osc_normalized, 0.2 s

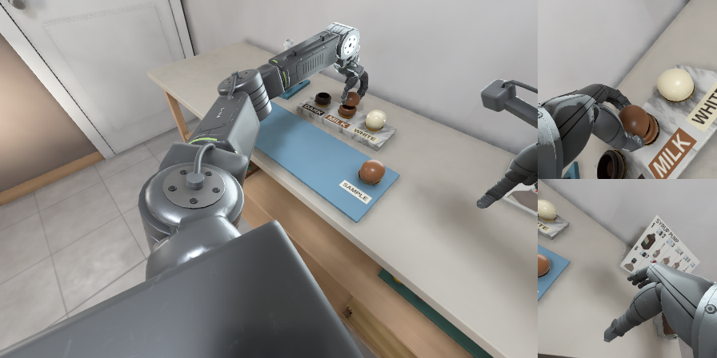R 468 74 206, 0 0 -100, 100 0 0, 81, tips 13 -10 103, 18 89 104, 3 90 105, -11 90 102, -24 88 86. L 627 511 81, 1 0 -100, -100 -5 -1, 51, tips 12 -6 104, 20 -70 105, 5 -70 105, -8 -35 49, -18 -35 44. Base. Camera 90 70 444, 30 56 -77, 88 -47 0

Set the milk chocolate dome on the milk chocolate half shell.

[0.000, 0.000, 0.000, 0.000, 0.000, 0.000, -1.00, 0.000, 0.000, 0.000, 0.000, 0.000, 0.000, 0.000, 0.000, 0.000, 0.000, 0.000, 0.000, 0.000, 0.000, 0.000, 0.003, 0.000, -0.074, 0.000, 0.000, 0.000, 0.09, 0.000, 0.000, 0.000, 0.000, 0.000, 0.000, 0.000, 0.000, 0.000, 0.000, 0.000, 0.000, 0.000, 0.000, 0.000, 0.000, 0.000, 0.000]
